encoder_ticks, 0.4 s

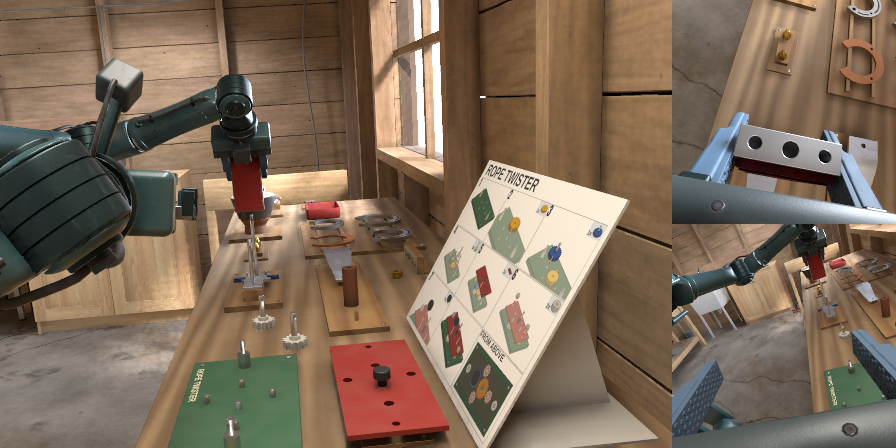R joints 46 34 -23 88 126 -85 128, 469 -113 307, -18 98 -12, 98 17 -13, 110. L joints 66 62 -48 77 29 -112 -92, 478 611 242, -6 67 -74, 100 9 0, 60. Torso joints 440. Base. Camera 665 -660 381, -1 98 -20, 100 0 -6
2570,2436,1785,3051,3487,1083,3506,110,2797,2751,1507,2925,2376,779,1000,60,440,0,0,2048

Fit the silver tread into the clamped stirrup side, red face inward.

2570,2436,1785,3051,3487,1083,3506,110,2786,2762,1509,2888,2376,825,981,50,440,0,0,2048
